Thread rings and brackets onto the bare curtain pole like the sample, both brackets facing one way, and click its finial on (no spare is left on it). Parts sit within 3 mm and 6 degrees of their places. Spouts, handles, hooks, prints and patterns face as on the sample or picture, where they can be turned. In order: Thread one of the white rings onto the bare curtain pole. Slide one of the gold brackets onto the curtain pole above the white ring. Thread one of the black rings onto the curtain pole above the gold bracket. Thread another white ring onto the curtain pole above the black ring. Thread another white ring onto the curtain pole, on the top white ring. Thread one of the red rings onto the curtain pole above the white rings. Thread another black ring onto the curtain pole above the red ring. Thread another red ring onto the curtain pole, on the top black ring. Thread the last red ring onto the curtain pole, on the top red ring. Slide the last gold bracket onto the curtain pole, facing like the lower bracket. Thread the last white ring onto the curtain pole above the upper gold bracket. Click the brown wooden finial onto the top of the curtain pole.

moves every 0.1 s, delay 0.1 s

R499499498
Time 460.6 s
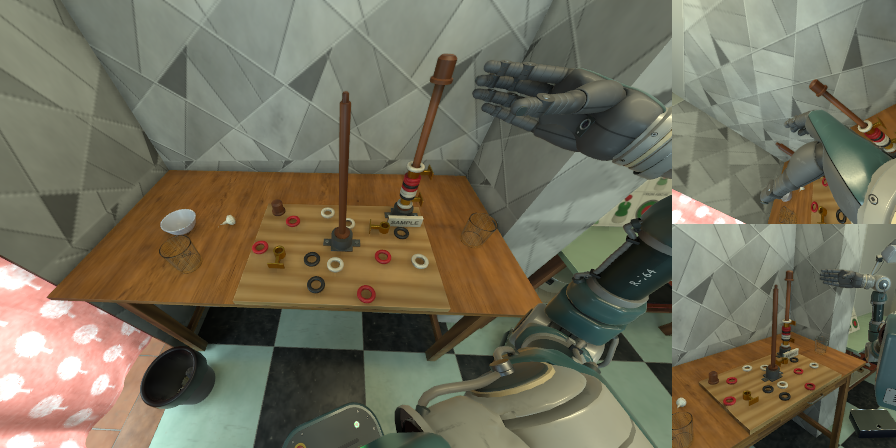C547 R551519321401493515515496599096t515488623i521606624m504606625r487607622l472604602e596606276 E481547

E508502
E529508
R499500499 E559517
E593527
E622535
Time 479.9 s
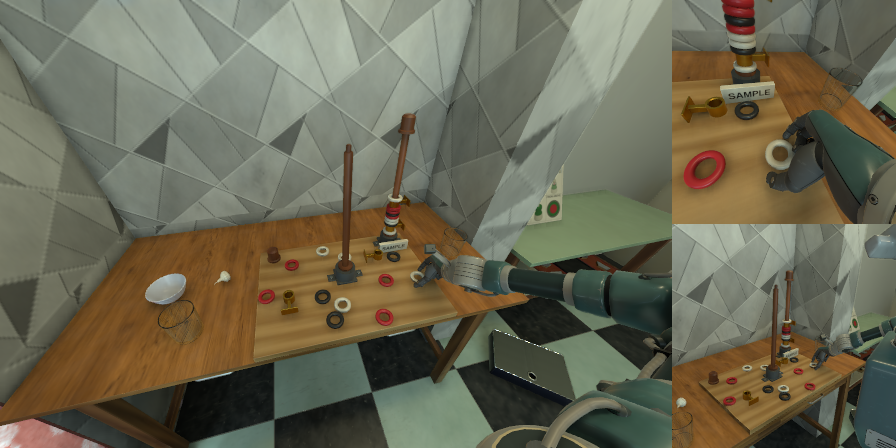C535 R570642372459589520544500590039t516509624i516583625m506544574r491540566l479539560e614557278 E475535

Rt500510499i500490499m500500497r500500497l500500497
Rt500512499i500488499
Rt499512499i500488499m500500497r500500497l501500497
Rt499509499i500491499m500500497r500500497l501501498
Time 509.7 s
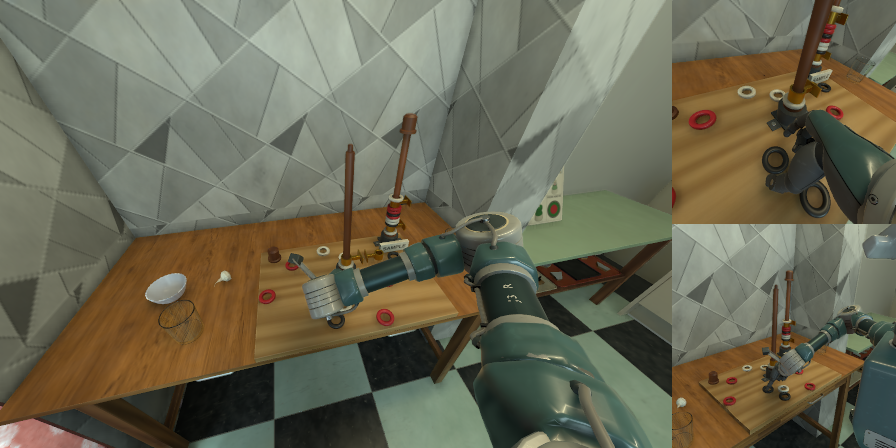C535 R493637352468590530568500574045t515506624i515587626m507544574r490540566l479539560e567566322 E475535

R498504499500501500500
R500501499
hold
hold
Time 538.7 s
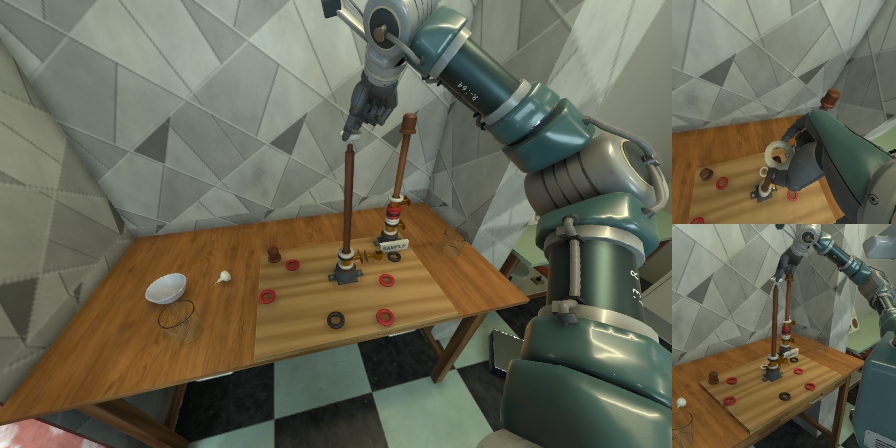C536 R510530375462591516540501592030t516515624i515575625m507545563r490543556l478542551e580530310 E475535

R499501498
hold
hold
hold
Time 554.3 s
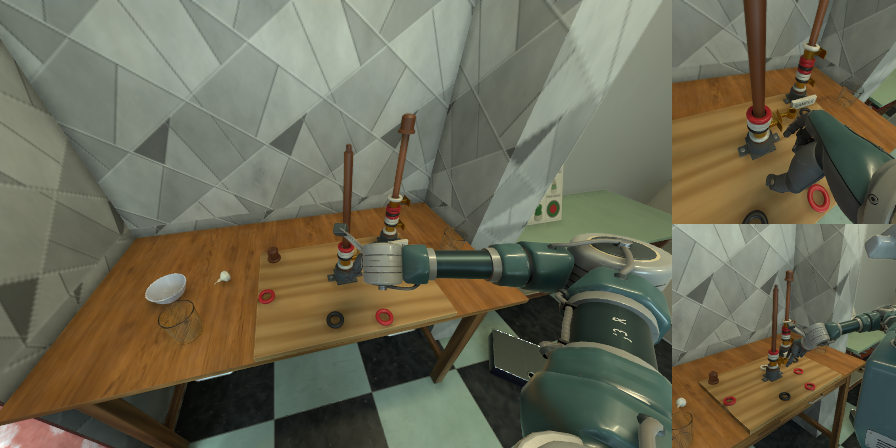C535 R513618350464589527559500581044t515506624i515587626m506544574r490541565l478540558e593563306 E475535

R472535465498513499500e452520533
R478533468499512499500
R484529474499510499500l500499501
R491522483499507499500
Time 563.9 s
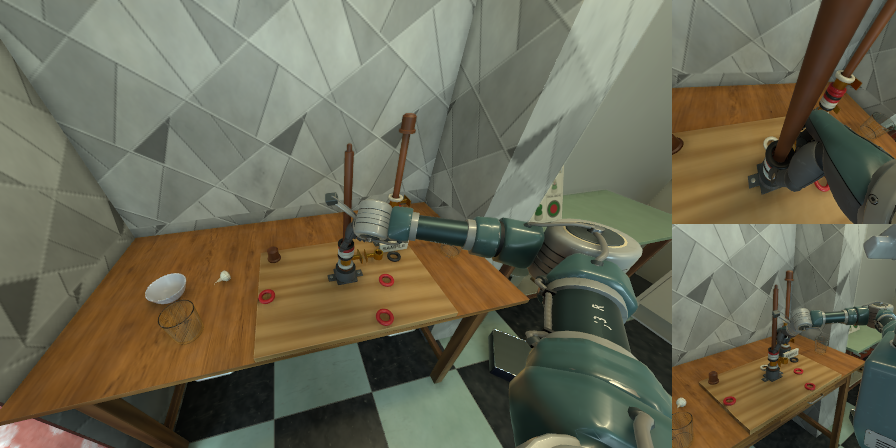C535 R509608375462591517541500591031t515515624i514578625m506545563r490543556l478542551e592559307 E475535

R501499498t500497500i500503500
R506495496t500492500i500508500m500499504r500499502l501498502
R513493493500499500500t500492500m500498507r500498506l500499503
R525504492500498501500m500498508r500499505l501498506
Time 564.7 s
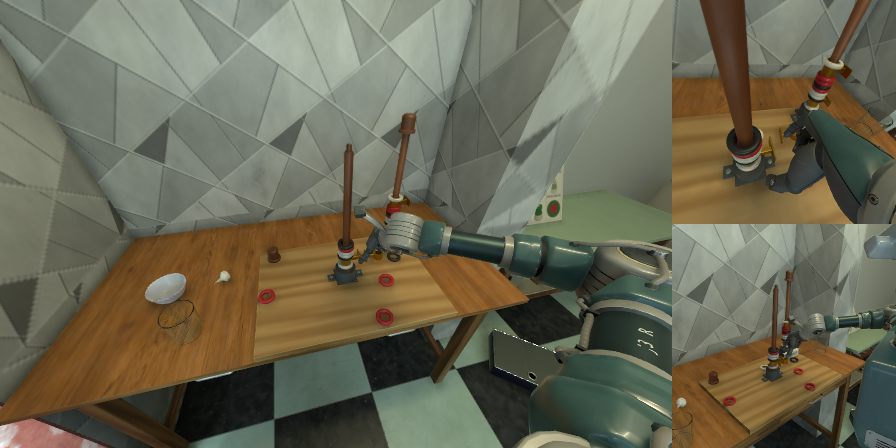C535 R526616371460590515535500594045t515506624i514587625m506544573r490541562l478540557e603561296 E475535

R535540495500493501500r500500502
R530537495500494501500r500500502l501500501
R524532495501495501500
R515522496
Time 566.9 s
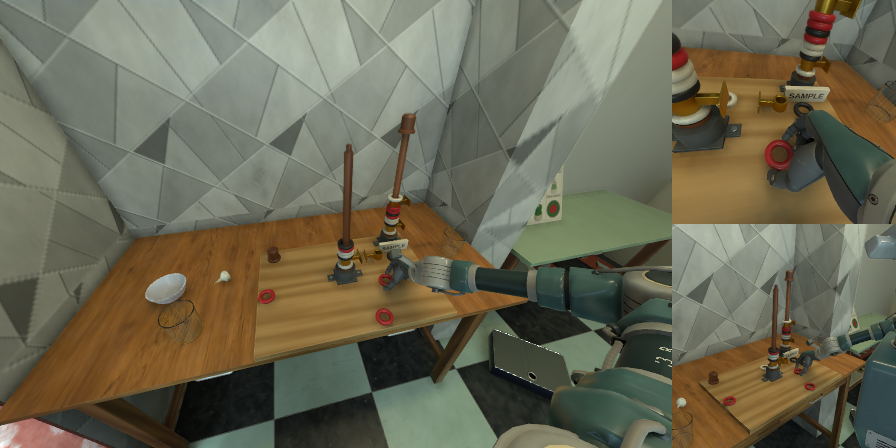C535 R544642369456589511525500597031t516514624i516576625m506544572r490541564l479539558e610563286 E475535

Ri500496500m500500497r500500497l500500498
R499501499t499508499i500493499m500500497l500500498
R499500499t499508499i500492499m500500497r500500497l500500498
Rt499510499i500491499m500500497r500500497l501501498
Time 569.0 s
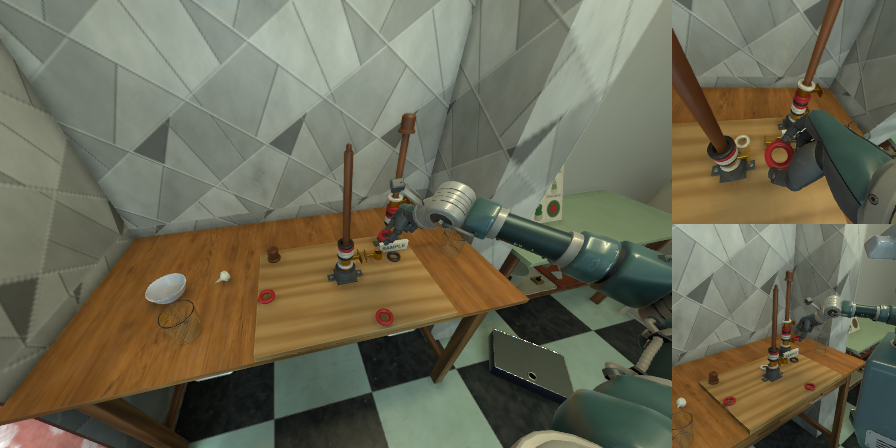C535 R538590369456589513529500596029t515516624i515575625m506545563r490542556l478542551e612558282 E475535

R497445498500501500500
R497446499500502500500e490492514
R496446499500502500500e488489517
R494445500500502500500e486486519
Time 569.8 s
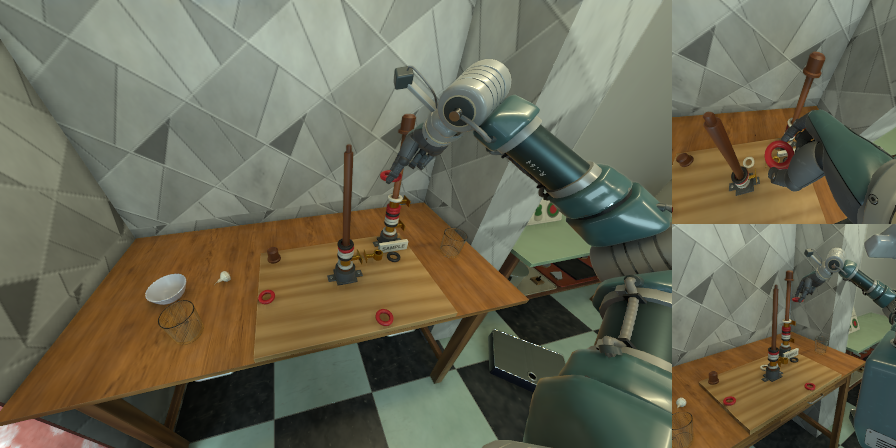C535 R534548369457589515533500594029t515516624i515575625m506545563r490542556l478542551e602549296 E475535

R467460506500503500500
R461467507501503500500
R460480507501503500500
R465493506501503500500
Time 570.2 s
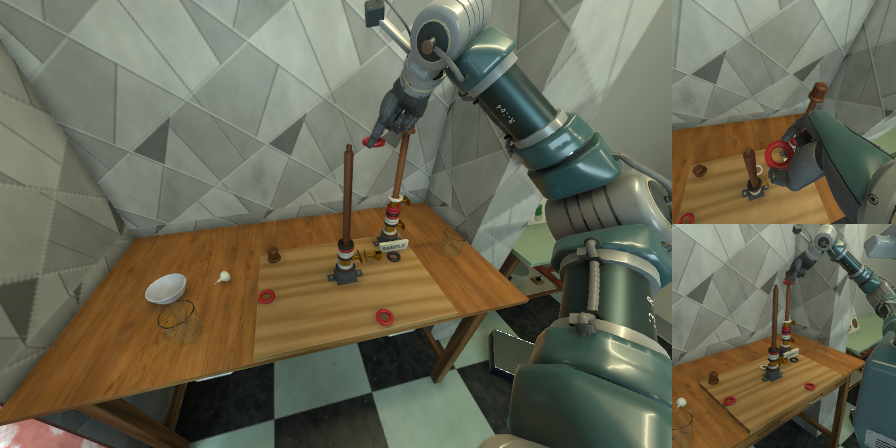C535 R519529373458589517537500593029t515516624i515575625m506545563r490542556l478542551e584537310 E475535

R476502503
R487506501500502500500
R495505499
R498503498
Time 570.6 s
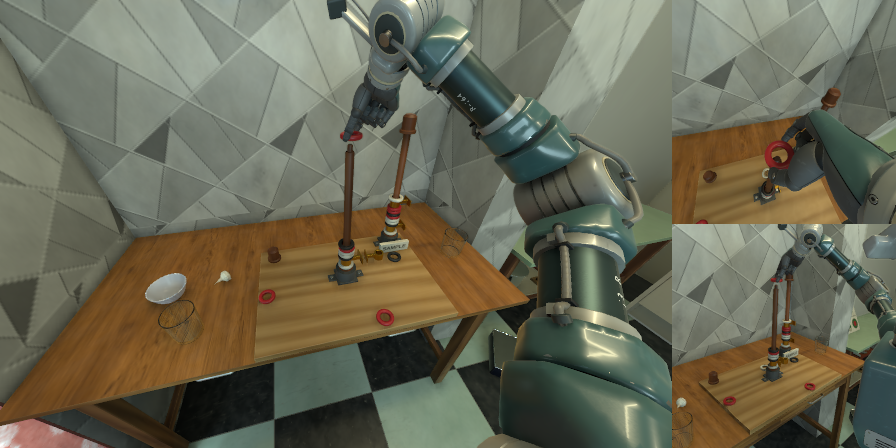C535 R510530375459589518540500591029t515516624i515575625m506545563r490542556l478542551e579536312 E475535

hold
hold
hold
R500508498
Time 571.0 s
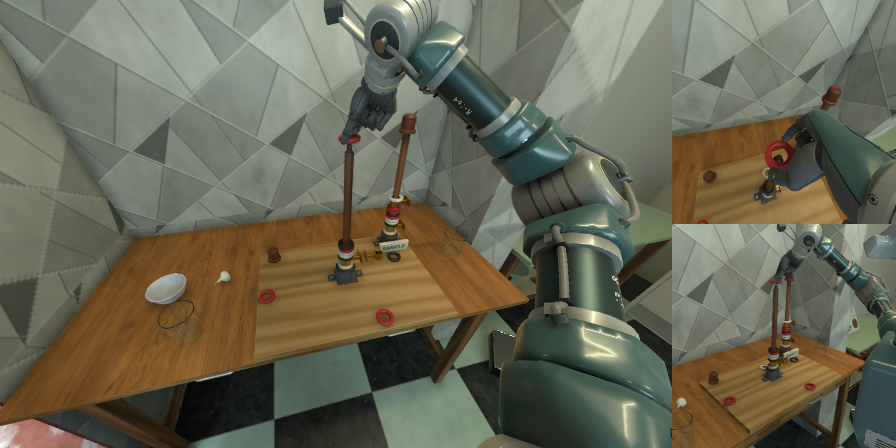C535 R510531375459589518541500591029t515516624i515575625m506545563r490542556l478542551e579536312 E475535

R500516498
R500522498
R499525498
R499534498
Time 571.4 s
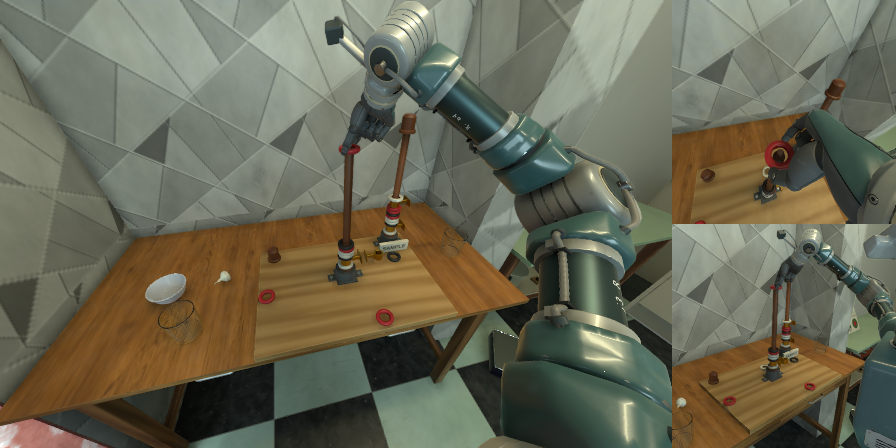C535 R510539375459589518541500591029t515516624i515575625m506545563r490542556l478542551e583540311 E475535

R499542498
R500548499
R500550499e517519491
R500552498e515517491
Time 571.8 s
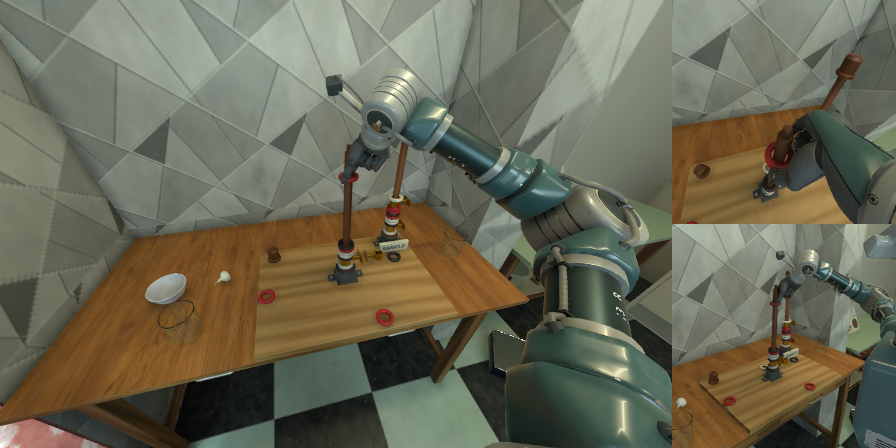C535 R510556375459589518541500591029t515516624i515575625m506545563r490542556l478542551e587546310 E475535

R499551498e513516492
R499552498
R499552499500499501500
R500551499t502510499r499501499
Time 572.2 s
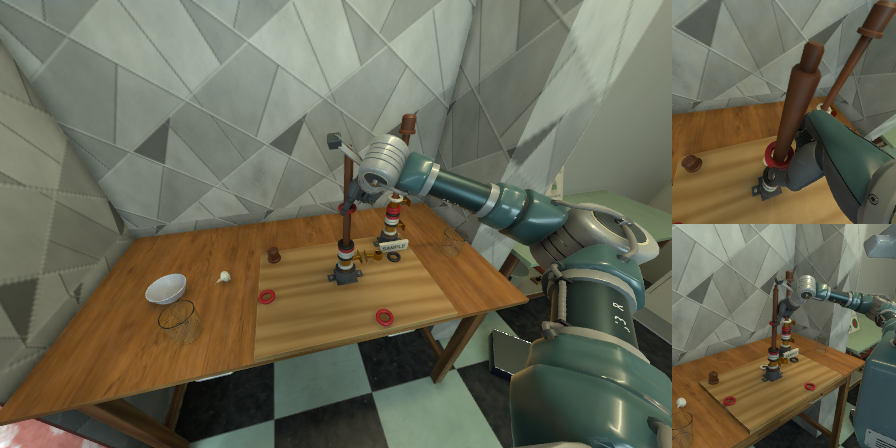C535 R510582375459589518540500591029t515516624i515575625m506545563r490542556l478542551e593555306 E475535

R500549498
R500543498
R499534498
R499523498
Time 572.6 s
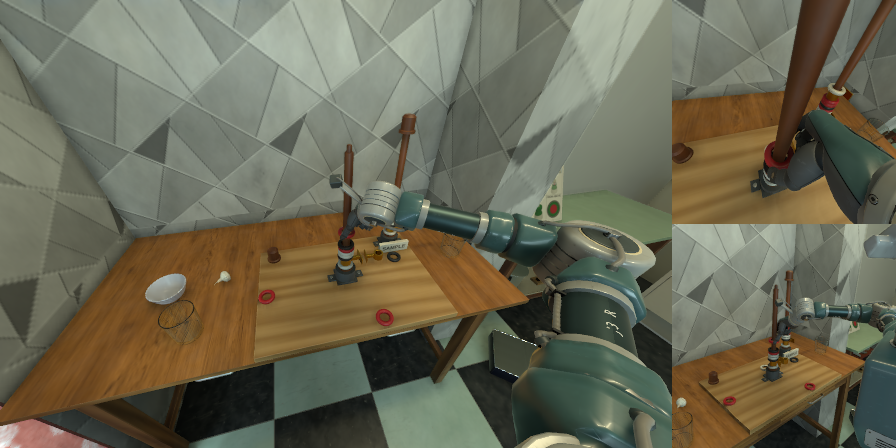C535 R510600375458589518540500592029t517516624i515575625m506545563r490543556l478542551e594560305 E475535

R499514498
R500507499
R500503499
Rt500509499
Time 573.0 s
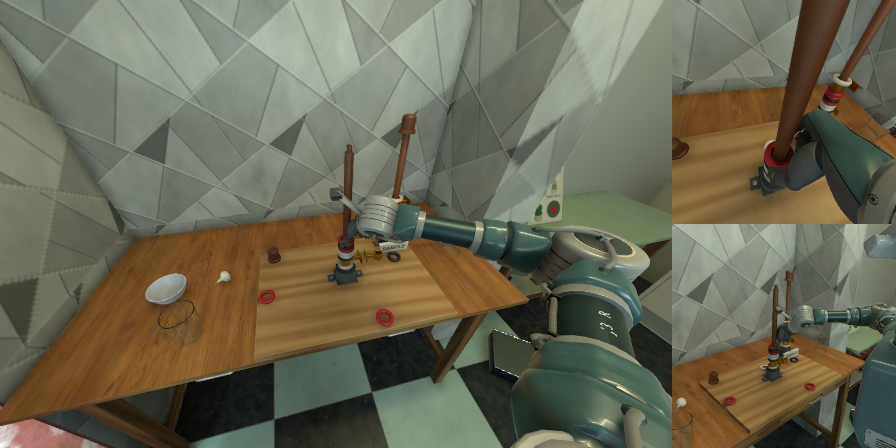C535 R510604375458589518540500592029t517516624i515575625m506545563r490543556l478542551e594562305 E475535

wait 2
R499500499t499505500i500496500
R499502498t501500500i500500501
Rt500499500i500501500
Rt500498500i500501500
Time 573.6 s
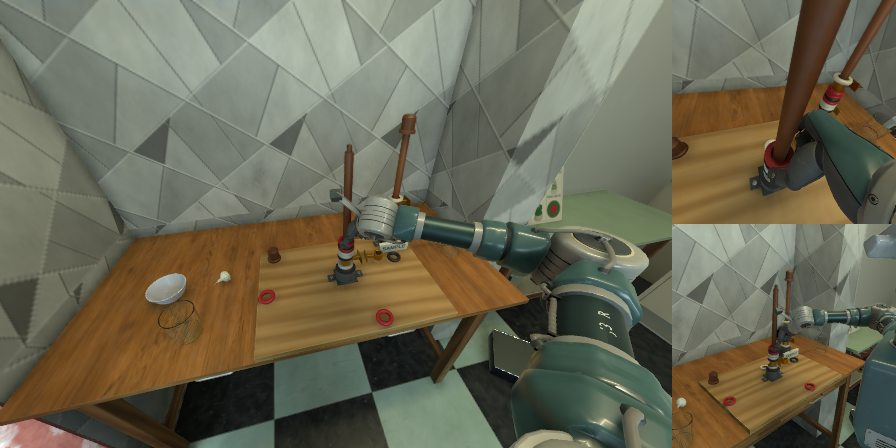C535 R510605375458589518540500592030t517515625i515577626m506545563r490543556l478542551e594562305 E475535

Rt500498500i500502499
Rt500497500i500503500
Rt499492500i500509500m500499504r500499504l500499503
R500499499i500509500m500498507
R505495497m500498508r500498507l501498506
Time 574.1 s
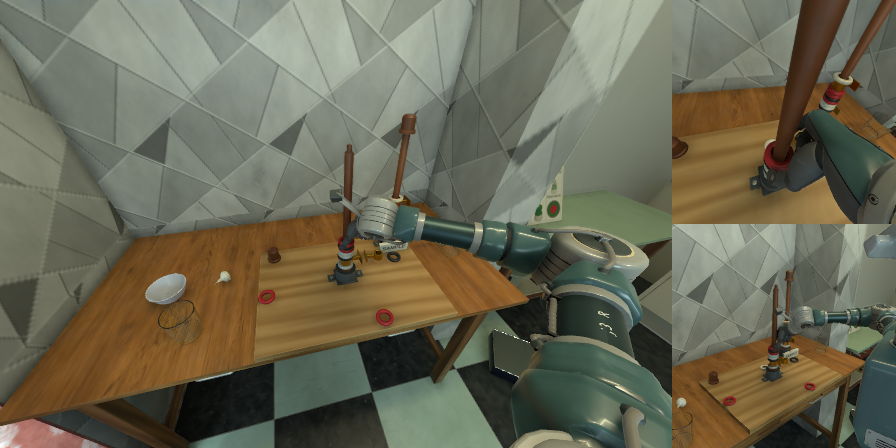C535 R510605375458589518540500592039t516509625i515583626m506544565r490542557l478541552e594562305 E475535

R511490492m500500506l500499503
R517484481500502500500m500501505r500500504l500500503
R517481470500503500500r500500502l500500502
R503487460500504500500r500500502
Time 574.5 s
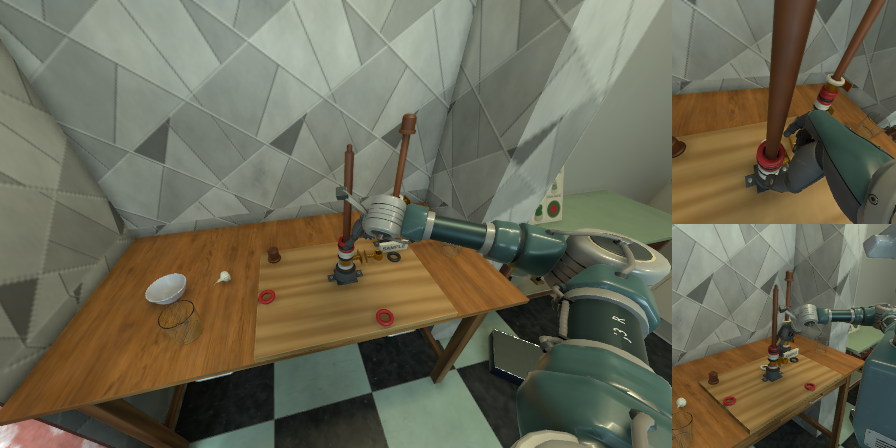C536 R515601370458589519542500591045t516506625i515587626m506543573r490541563l478540557e600560299 E475535

R484498455500503500500
R467508461r500500502l501500501e486500516
R458515470500499499500e474502526
R454519479500498500500e466505530
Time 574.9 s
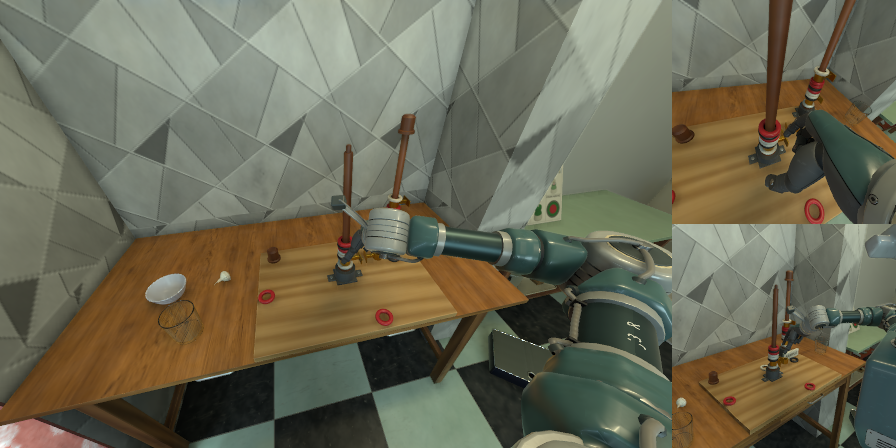C535 R508601354459589521545500589045t516506625i515587626m506544574r490541565l478540558e594560305 E475535

R453522486500497500500r500499500l500499501
R453523494500496500500
R452524499500495500500
R452525502499495500500
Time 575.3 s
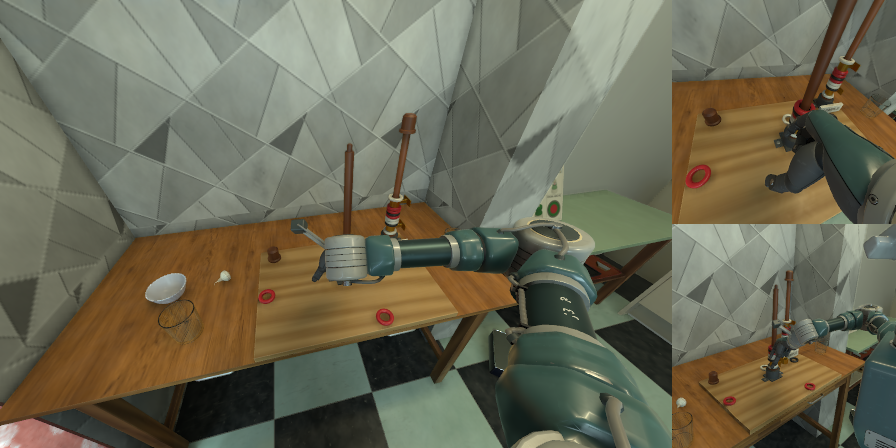C535 R488610350459589519540500592045t516506625i515587626m506544574r490540566l478539560e578565317 E475535

R452524504500496500500
R453525504500497501500
R454527504500497501500
R456528503
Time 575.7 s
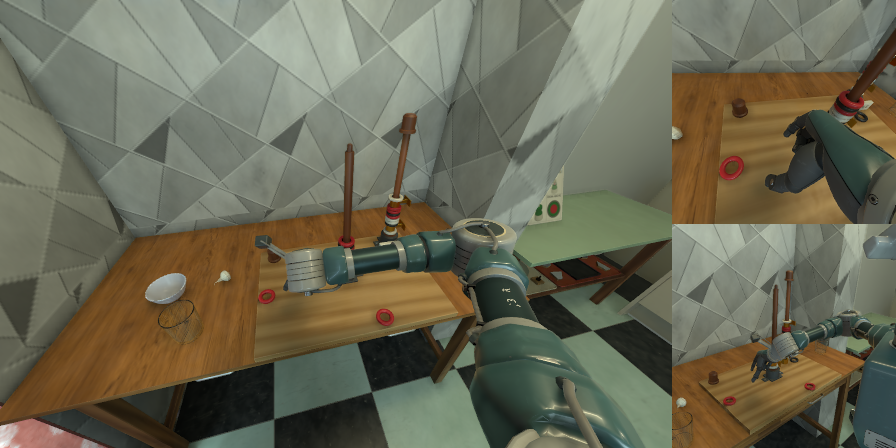C535 R471619351458589516536500593045t516506625i515587626m506544574r490540566l478539560e564570322 E475535

R458528502
R465527501
R474525500501501500500
R485519499
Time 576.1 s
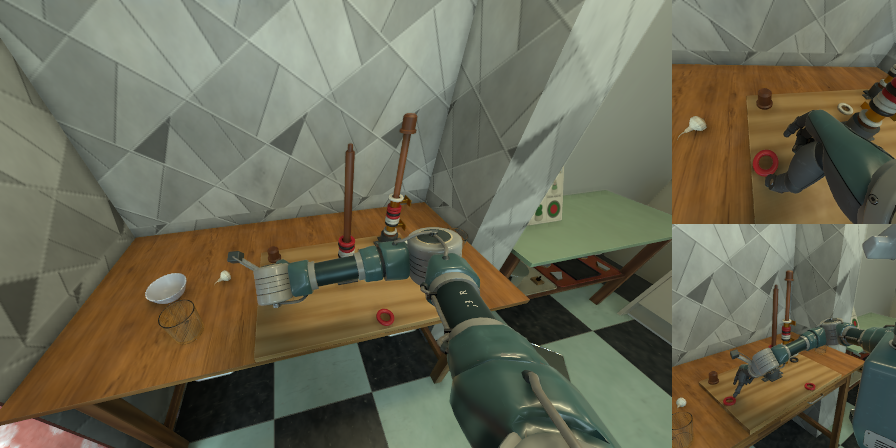C535 R453633353457589515534500594045t516506625i515587626m506544574r490540566l478539560e545578324 E475535

R492512498500502500500
R497506499
R499503499
hold
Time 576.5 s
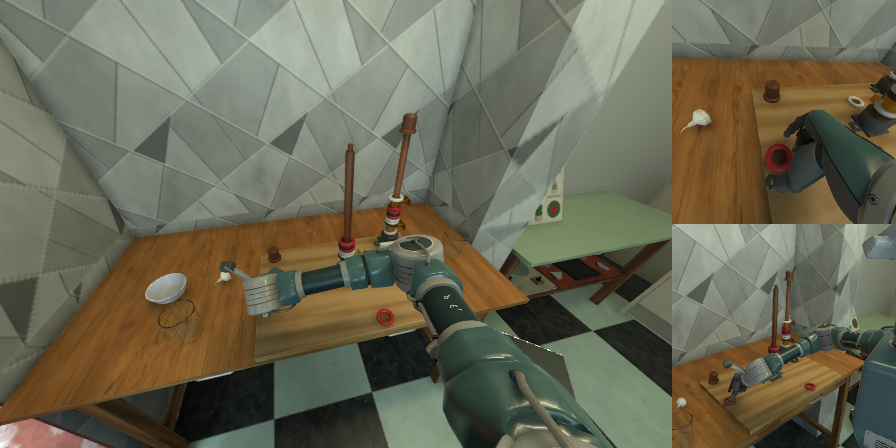C535 R449638353458589516536500593045t516506625i515587626m506544574r490540566l478539560e541581324 E475535

hold
hold
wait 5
R500506500t499504500i500496500
R500512500
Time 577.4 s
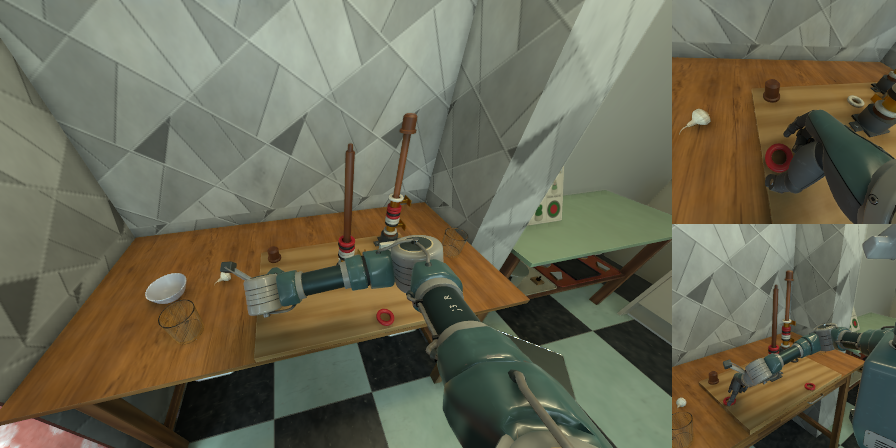C535 R450639353458589516536500593044t515506625i515587626m506544574r490540566l478539560e541581324 E475535

R500512499i500496500
R500508498t500503500i500496500
R500504498t500503500
Rt500503500i500498500
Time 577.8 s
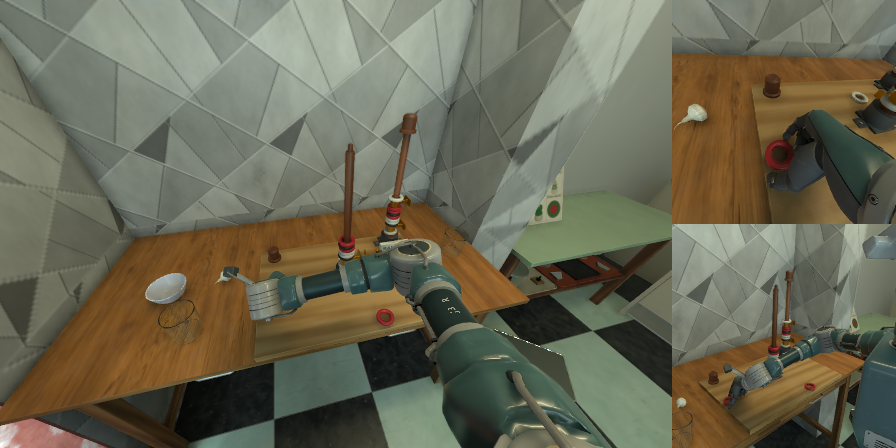C535 R450642353458589516536500593038t515510625i515582626m506544574r490540566l478539560e541583324 E475535

Ri500497500
Rt500507499i501492499m500500498r500501498l501500498
Rt500512499i501487499m500500497r500500497
Rt500512499m500500497l501501497
Ri500492499m500500497r500500497
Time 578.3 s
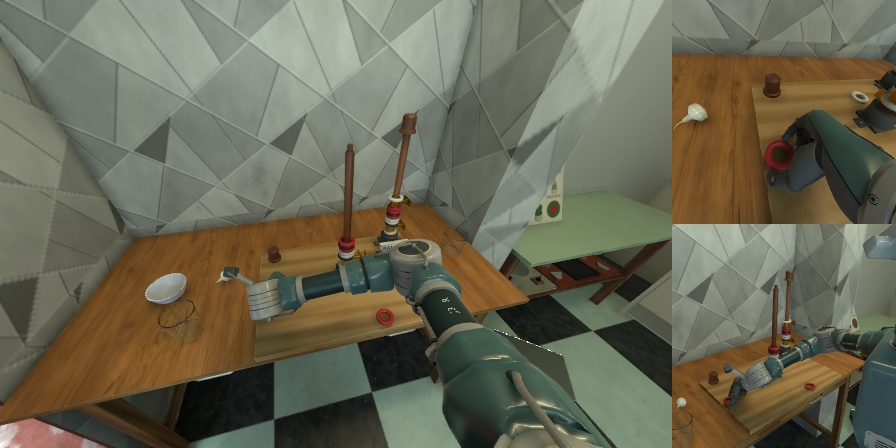C535 R449642353458589516536501593031t516513624i516574625m506544572r490540564l479539558e541583324 E475535

R500501500t500511499m500500497r500500497l501500497
R500500500m500500497l500500498
Rm500500497r500500497l500500498
Ri501493499m500500497l500500498
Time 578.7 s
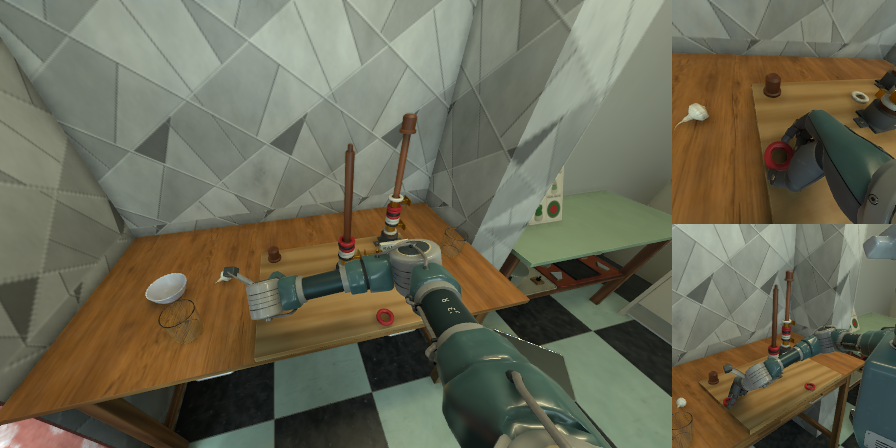C535 R450642354458589516536501593030t516514624i515574625m506544568r490540561l479540555e541583324 E475535

hold
Rm500500497r500501497l500501498
R500499499
R500496499
R502485499m500501498r500501499l500501499
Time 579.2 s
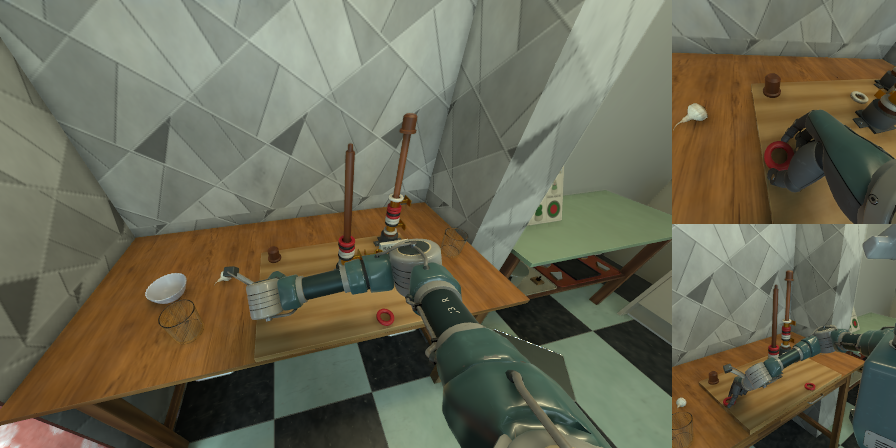C535 R450642354458589516536500593030t515514624i516574625m506544564r490541557l478541552e541582324 E475535

R504473500501501500500
R509460503501502500500
R514451505500502500500r500502499
R518446506
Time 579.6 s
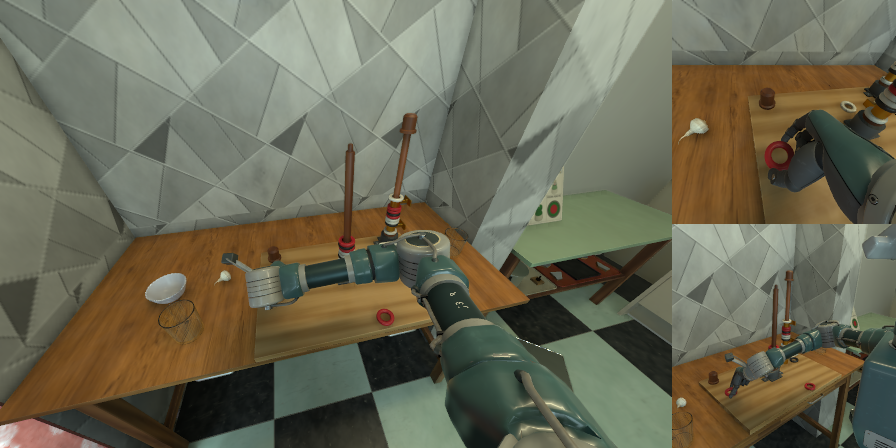C535 R454627355458589517538500592030t515514624i516574625m506545562r490542556l478542551e546575325 E475535

R519445507500501500500
R519446507500501500500
R518446507500501500500
R517446507500501499500
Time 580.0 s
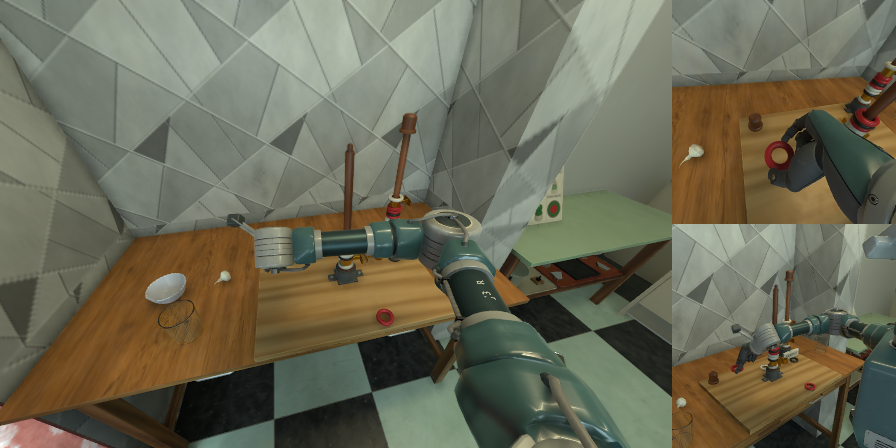C535 R462604358458589518540500592030t515515624i516574625m506545562r490543556l478542551e554564325 E475535

R517445507
R517445507
R516445506
R516445506
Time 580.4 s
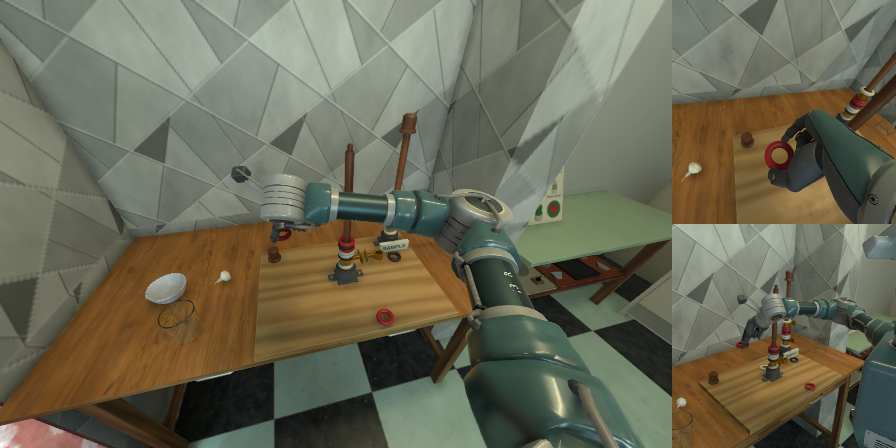C535 R468584361459589518540500592030t515515624i516574625m506545562r490543556l478542551e559556324 E475535

R517445506e512474494
R519446507
R521447507
R523448508
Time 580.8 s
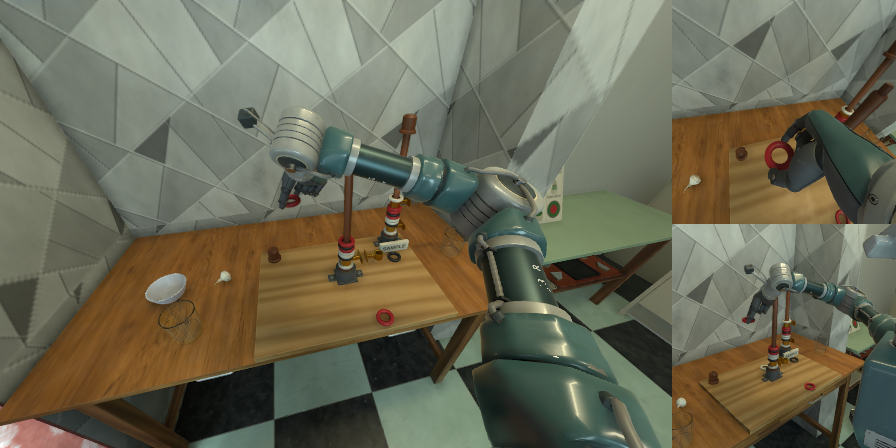C535 R477558365458589518540500592030t515515624i516574625m506545562r490543556l478542551e564544321 E475535

R525449509
R529452509
R533455509
R538459510
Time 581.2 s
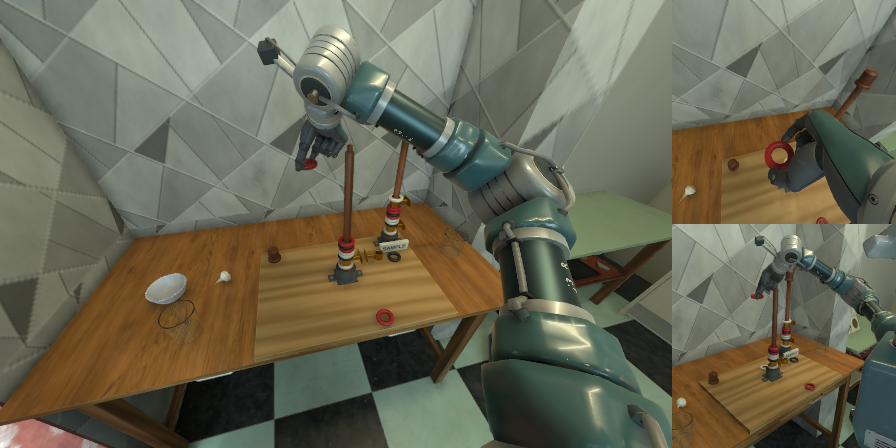C535 R490538369458589517540501592030t515515624i516574625m506545562r490543556l478542551e569537318 E475535

R541465511
R541477511
R537489509501501499500
R525500505
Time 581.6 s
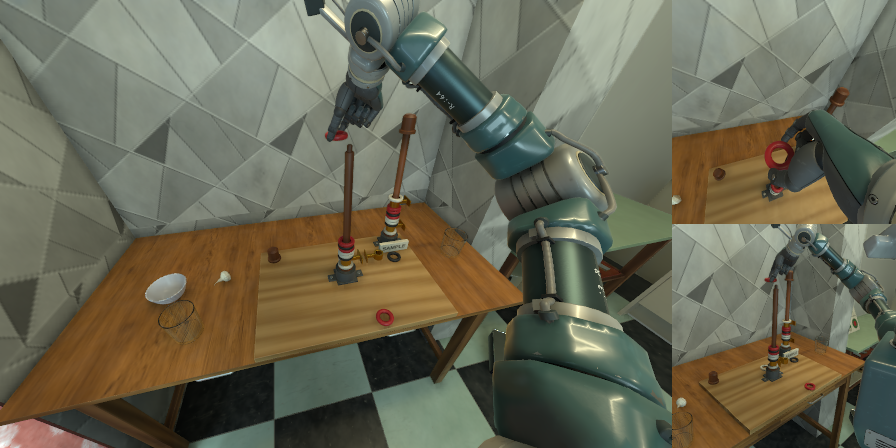C535 R505528374458589518540501592030t515515624i516574625m506545562r490543556l478542551e574535315 E475535

R513507502
R503508500
R500504499
R499501498
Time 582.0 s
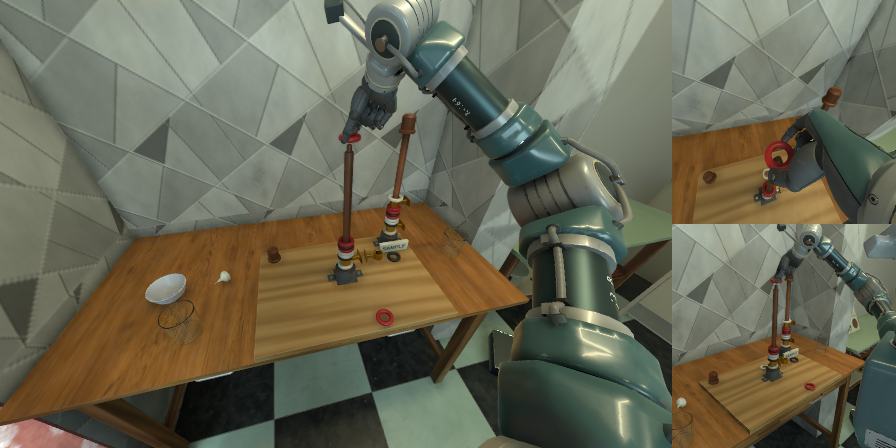C535 R510530375459589518540500592030t515515624i516574625m506545562r490543556l478542551e579537313 E475535

hold
hold
hold
R499508498
R499518497
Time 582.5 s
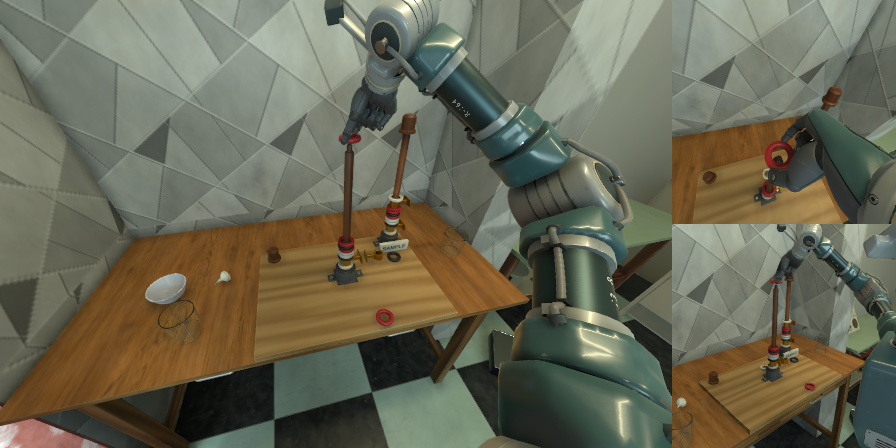C535 R510531375459589518540500592030t515515624i516574625m506545562r490543556l478542551e579538313 E475535

R500526497
R500529498
R500538499
R499548499t502509499i500492499r499500500
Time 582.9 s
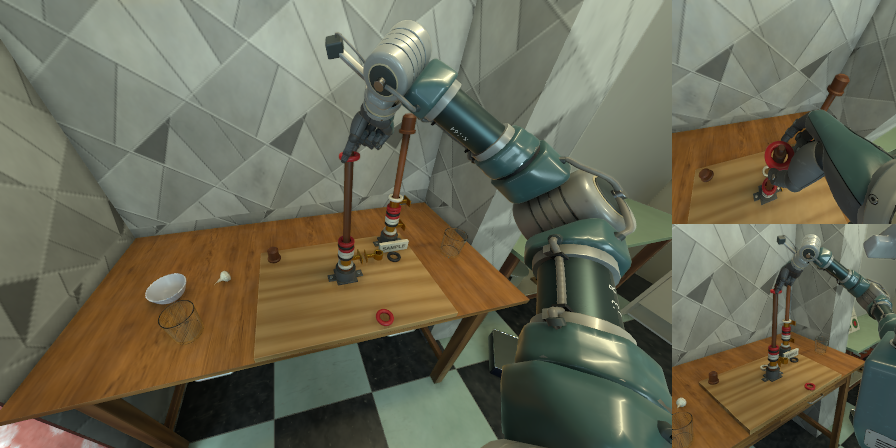C535 R510542375459589519540499591030t515515624i516574625m506545562r490543556l478542551e583542312 E475535

R499554498
R500556498
R500556498500500501500
R500556499e512515491
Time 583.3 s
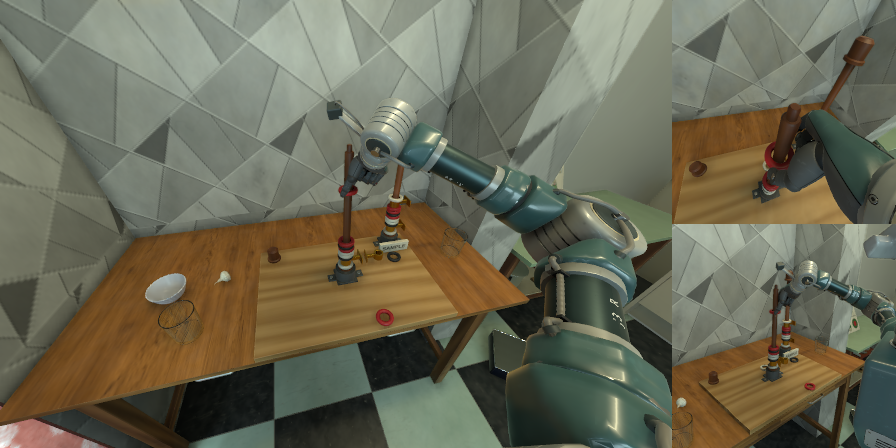C535 R510566375459589519541500591030t516515624i515575625m506545562r490543556l478542551e589551309 E475535

R499555499
R499554498
R499550498
R500542499t499509500
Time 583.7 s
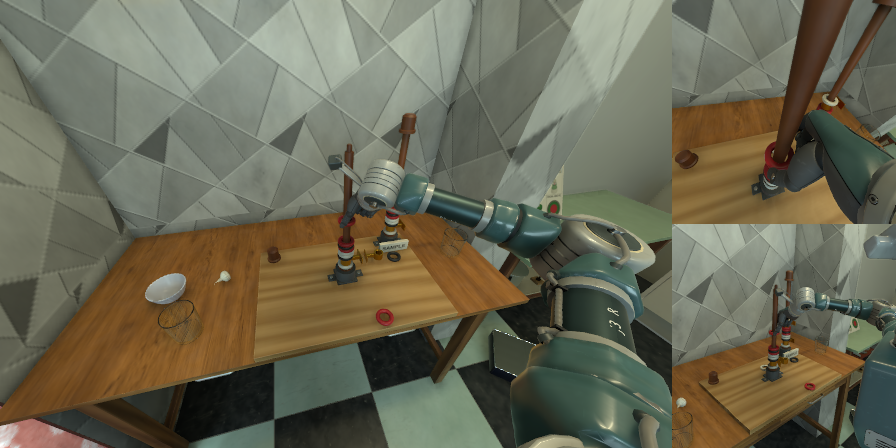C535 R510591375458589519541500591030t516515624i515575625m506545562r490543556l478542551e593559306 E475535

R500530499
R500518498
R499509498
R499504498
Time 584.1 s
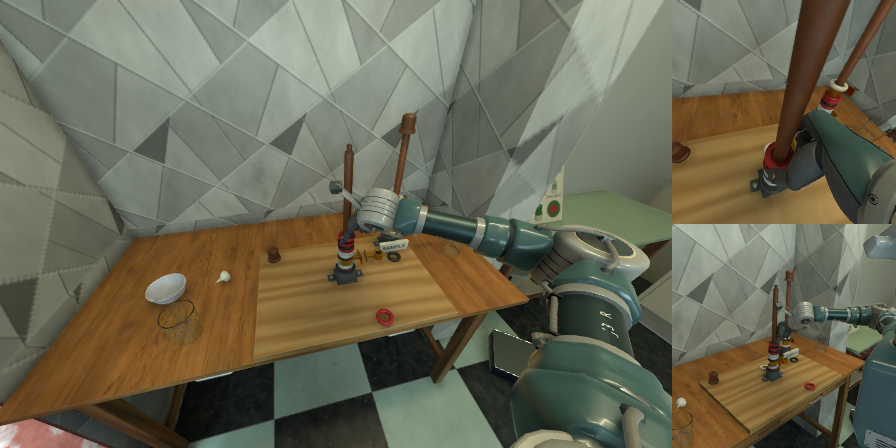C535 R510601375458589519541500591030t515515625i515575625m506545562r490543556l478541551e594562305 E475535

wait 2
R499500499t501506499i501493499
Rt500502500i500498500
R499501499t500499500i500501500
Rt500499500i500502500
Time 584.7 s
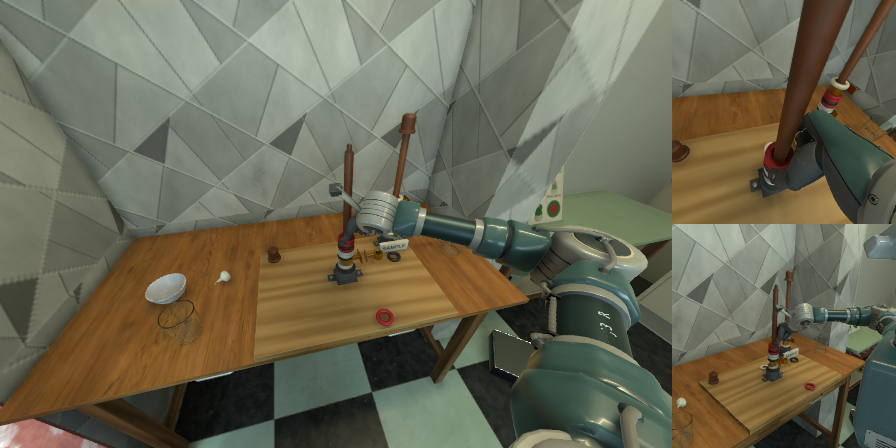C535 R510602375459589519541500591031t515514625i515575625m506545562r490543556l478542551e594562305 E475535

Rt500498500i500502500
R499500498t500498500i500502500
Rt500495500i500506500m500500502r500499501l500499501
R500499498t500498500m500499506r500499502l500499504
R506495496m500499509r500498506l500499503
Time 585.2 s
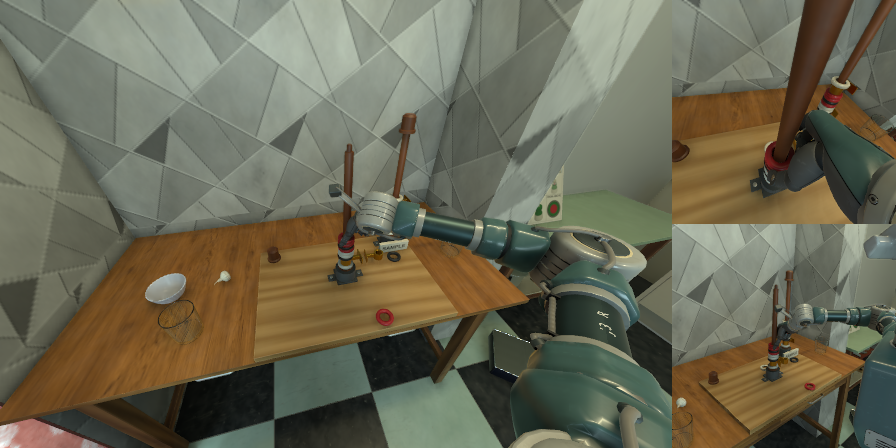C535 R510602375459589519541500591037t515511625i515580625m506545563r490542556l478541552e594562305 E475535

R513491495500498499500m500499507r500499504l501499505
R523494498498493495500m500500506r501497504l501499504
R532502504497488492500r501498503l501499504
R536513512497485490500r500499503
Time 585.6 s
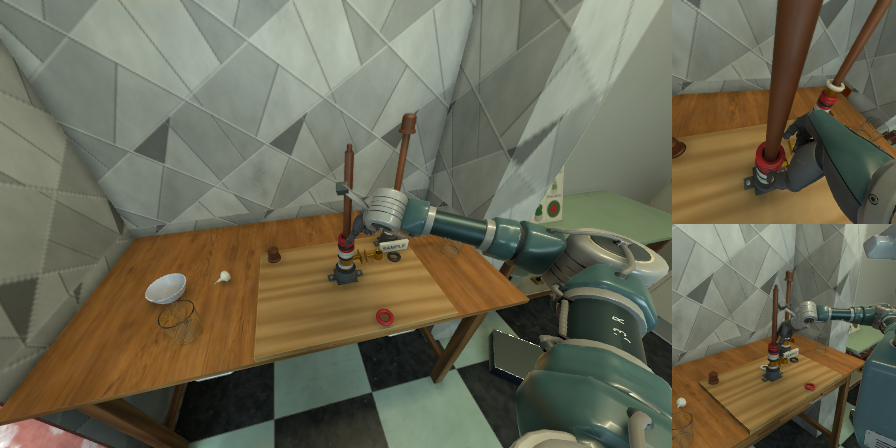C535 R515600374460590516537500593038t515510625i515583625m506543572r490540561l478540557e597561302 E475535

R535521518497484490500
R529525522498483490500l500500501
R522528522499483490500r500501502
R514530522500483490500
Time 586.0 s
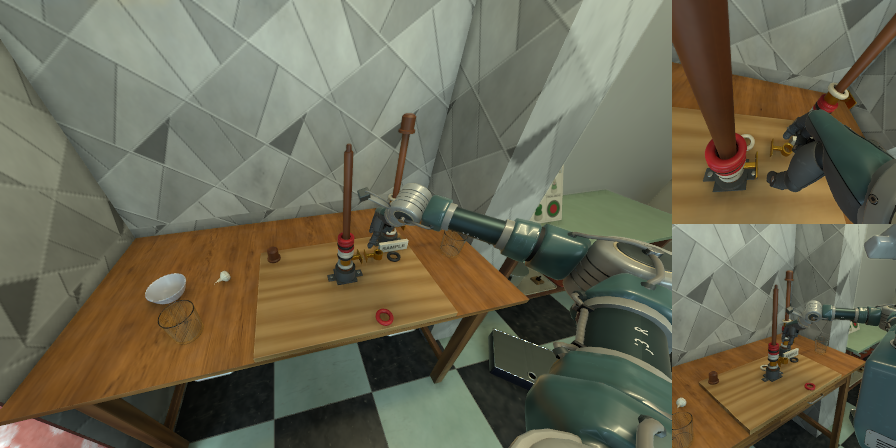C535 R531610382473596503511500599038t515510625i515583625m506544574r490539564l478539559e601562298 E475535

R510531522500483490500e488504513
R510534522501483490500e487505513
R510534522502483490500e485507514
R510533517502486490500
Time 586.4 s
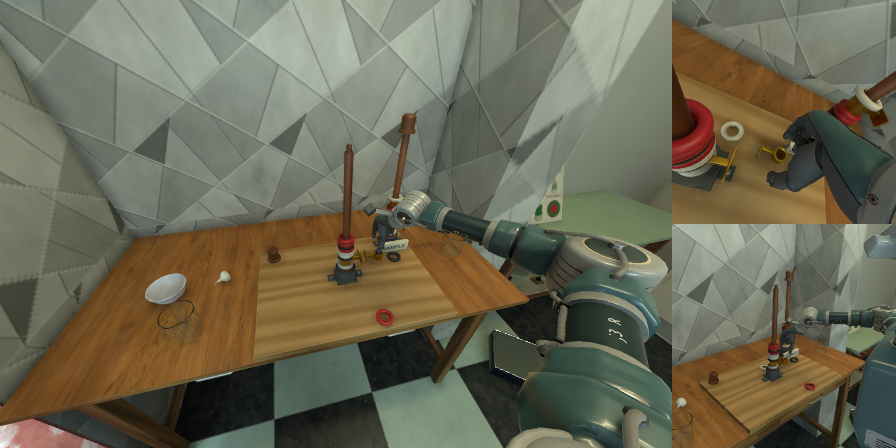C535 R536622391485599498490500599038t515510625i515583625m506544574r490540566l478539560e597563302 E475535

R508527513503489491500
R506519507502492493500
R503510503502495495500
R501504500
